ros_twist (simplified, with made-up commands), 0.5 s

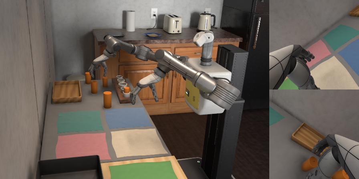R 655 -372 142, -1 0 -100, 100 -8 -1, 63, tips 12 12 134, 25 90 136, 7 90 135, -11 43 71. L 493 259 223, 0 0 -100, -100 0 0, 104, tips 9 10 133, 25 -112 135, 7 -113 135, -11 -113 131. Base. Camera 862 1627 853, -21 -90 -38, -98 22 3

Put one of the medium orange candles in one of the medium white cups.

right_twist: {linear: {x: 0.056, y: -0.046, z: -0.084}, angular: {x: 0.00, y: -0.01, z: -0.02}}
right_gripper: {position: 0.063}
right_thumb: {thumb_x: 0.000, thumb_y: 0.000, thumb_z: 0.000}
right_index: {index_x: 0.000, index_y: 0.000, index_z: 0.000}
right_middle: {middle_x: 0.000, middle_y: 0.000, middle_z: 0.000}
right_ring: {ring_x: 0.000, ring_y: 0.000, ring_z: 0.000}
left_twist: {linear: {x: 0.000, y: -0.001, z: 0.000}, angular: {x: 0.00, y: 0.00, z: 0.00}}
left_gripper: {position: 0.104}
left_thumb: {thumb_x: 0.000, thumb_y: 0.000, thumb_z: 0.000}
left_index: {index_x: 0.000, index_y: 0.000, index_z: 0.000}
left_middle: {middle_x: 0.000, middle_y: 0.000, middle_z: 0.000}
left_ring: {ring_x: 0.000, ring_y: 0.000, ring_z: 0.000}
cmd_vel: {linear: {x: 0.000, y: 0.000}, angular: {z: 0.000}}
